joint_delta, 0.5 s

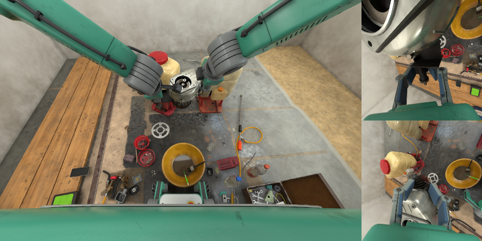R joints 124 15 47 117 -115 -48 14, 522 -89 878, 55 8 -83, -82 -13 -55, 36. L joints 119 13 49 120 -118 -60 36, 490 94 847, 55 3 -83, -82 -15 -55, 22. Torso joints 241. Base. Head 0 57. Camera 116 0 1230, 54 0 -84, 0 -100 0

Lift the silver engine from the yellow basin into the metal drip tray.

R492497516498490507530499 L497496514500481509516478 T551 B500500500
